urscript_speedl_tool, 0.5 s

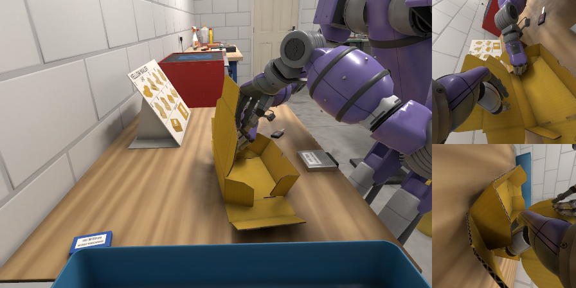R 27 373 804, -70 71 -5, 10 3 -100, 0, tips 15 40 123, 21 52 126, 2 50 124, -13 48 120. L 60 235 648, -43 89 -15, 33 0 -94, 12, tips 15 -34 125, 21 -60 125, 4 -61 125, -12 -61 122. Base. Camera 1210, -2 39 92, 100 4 0

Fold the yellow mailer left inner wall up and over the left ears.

speedl(in_tool([0.000, 0.000, 0.000, 0.00, 0.00, 0.00]), a=5) # right
rq_move(255) # right
set_thumb([0.000, 0.000, 0.000]) # right
set_index([0.000, 0.000, 0.000]) # right
set_middle([0.000, 0.000, 0.000]) # right
set_ring([0.000, 0.000, 0.000]) # right
speedl(in_tool([-0.102, -0.017, 0.044, 0.04, 0.01, 0.00]), a=5) # left
rq_move(224) # left
set_thumb([0.000, 0.000, 0.000]) # left
set_index([0.000, 0.000, 0.000]) # left
set_middle([0.000, 0.000, 0.000]) # left
set_ring([0.000, 0.000, 0.000]) # left
set_base([0.000, 0.000, 0.000])
